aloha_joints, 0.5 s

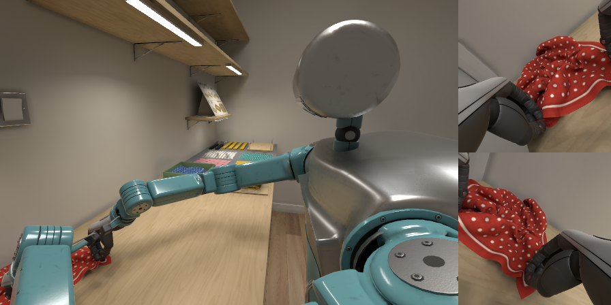R joints 86 13 -74 70 33 -75 74, 700 -62 792, 7 9 -99, 97 -24 4, 0, tips 16 44 121, 21 55 123, 4 57 122. L joints 82 18 -65 66 41 -62 44, 724 98 793, 4 -11 -99, -100 7 -5, 2, tips 16 -42 122, 21 -57 124, 4 -60 123. Torso joints 169. Base. Camera 245 406 1220, 20 -96 -22, -98 -21 1
[1.432, 0.310, -1.129, 1.155, 0.712, -1.086, 0.774, 0.02, 0.016, -0.042, 0.122, 0.021, -0.057, 0.124, 0.004, -0.060, 0.123, 1.494, 0.221, -1.298, 1.223, 0.574, -1.301, 1.283, 0.00, 0.016, 0.044, 0.121, 0.021, 0.055, 0.123, 0.004, 0.057, 0.122, 0.169, 0.000, 0.000, 0.000]

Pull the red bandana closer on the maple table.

[1.435, 0.324, -1.125, 1.188, 0.718, -1.116, 0.783, 0.00, 0.017, -0.047, 0.120, 0.021, -0.052, 0.122, 0.004, -0.058, 0.124, 1.498, 0.240, -1.288, 1.245, 0.588, -1.313, 1.273, 0.00, 0.016, 0.047, 0.120, 0.021, 0.053, 0.123, 0.004, 0.057, 0.123, 0.169, 0.000, 0.000, 0.000]
